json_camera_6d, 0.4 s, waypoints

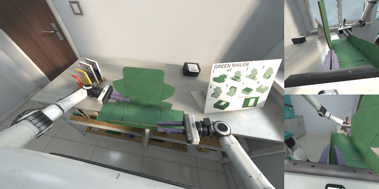R 91 166 487, -96 5 28, 17 -69 70, 22. L -95 31 613, 97 23 3, -16 74 -65, 2. Base. Head 11 49. Camera 1315, 0 -66 -75
{"right": {"position": [0.091, 0.166, 0.487], "rotation": [-0.230, -0.718, -0.657, 0.172, -0.695, 0.698], "gripper": 0.022}, "left": {"position": [-0.095, 0.031, 0.613], "rotation": [0.170, -0.632, -0.756, -0.156, 0.741, -0.654], "gripper": 0.002}, "base": [0.000, 0.000, 0.000], "head": [0.193, 0.855]}

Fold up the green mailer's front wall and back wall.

{"right": {"position": [0.151, 0.182, 0.460], "rotation": [-0.336, -0.569, -0.751, 0.161, -0.820, 0.549], "gripper": 0.022}, "left": {"position": [-0.094, 0.033, 0.615], "rotation": [0.171, -0.629, -0.758, -0.162, 0.741, -0.652], "gripper": 0.000}, "base": [-0.001, 0.000, 0.000], "head": [0.198, 0.850]}
